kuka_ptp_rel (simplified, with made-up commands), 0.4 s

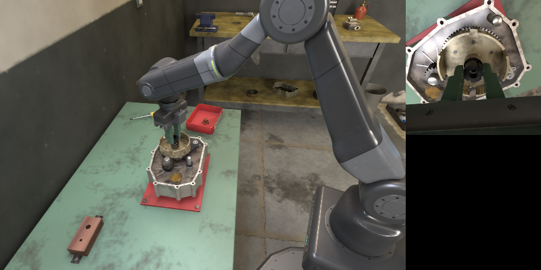R joints -3 46 70 0 64 -170, 637 -34 159, -1 0 -100, -12 -99 0, 26. Torso joints 448. Camera 278 477 676, 34 -69 -64, -90 -43 -1

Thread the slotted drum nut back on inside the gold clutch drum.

PTP_REL {A1 0.06, A2 0.62, A3 0.22, A4 0.00, A5 -0.83, A6 -0.06}
GRIP(0.0)
